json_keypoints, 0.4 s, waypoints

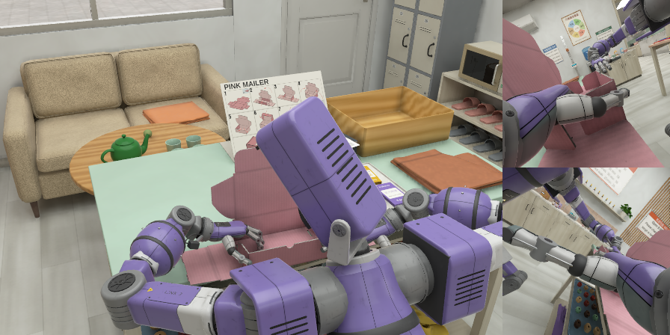R 352 -184 829, 5 34 -94, 14 93 34, 96, tips 122 1 31, 27 141 99, 4 151 105, -17 143 100. L 491 69 823, -21 -41 -89, -4 91 -42, 32, tips 101 -35 83, 21 -80 126, 1 -84 124, -13 -91 127. Base. Camera -485 450 1679, 81 -32 -48, -37 -93 -1
{"right": {"points": [346.4, -225.2, 941.7, 344.6, -238.3, 809.0, 360.3, -130.5, 848.9], "thumb": [121.7, 0.7, 31.3], "index": [26.7, 141.2, 99.4], "middle": [4.0, 150.7, 104.6], "ring": [-17.2, 143.0, 99.9]}, "left": {"points": [516.6, 118.8, 929.7, 490.2, 92.6, 812.7, 492.3, 45.6, 834.2], "thumb": [101.3, -35.2, 82.8], "index": [21.2, -80.5, 125.6], "middle": [1.5, -83.6, 123.8], "ring": [-13.2, -91.0, 127.4]}, "base": [0.0, 0.0, 0.000]}

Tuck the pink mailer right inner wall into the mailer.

{"right": {"points": [332.2, -285.8, 938.5, 329.5, -299.7, 805.9, 345.3, -191.6, 845.1], "thumb": [122.4, 0.8, 31.8], "index": [26.7, 141.0, 99.6], "middle": [4.4, 150.5, 104.5], "ring": [-17.3, 142.9, 100.0]}, "left": {"points": [521.8, 115.0, 912.2, 490.4, 87.0, 798.3, 492.8, 52.8, 812.0], "thumb": [99.8, -38.6, 84.0], "index": [21.3, -80.8, 125.5], "middle": [0.1, -73.8, 123.4], "ring": [-13.8, -84.3, 128.5]}, "base": [-0.1, 0.1, 0.000]}
